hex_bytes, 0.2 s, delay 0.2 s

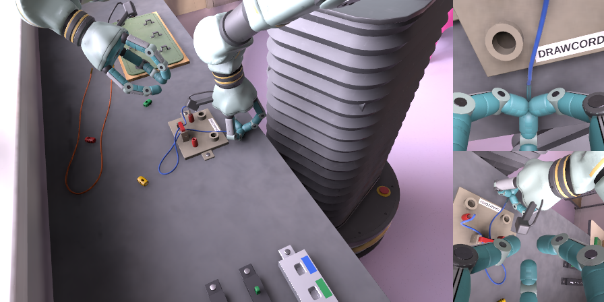R -164 366 528, 76 62 -18, 14 -44 -89, 21, tips 0 -18 147, 16 9 147, -16 9 147. L -7 527 533, 12 99 2, -63 6 78, 1, tips 0 9 132, 7 -5 132, -7 -4 132. Base. Camera 527, -6 74 67, 100 8 0

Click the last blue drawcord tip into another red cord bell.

800800800800800800DA38008008008008008008008008007FF8007307CF85082CFFF800800800800800800800800800800800800
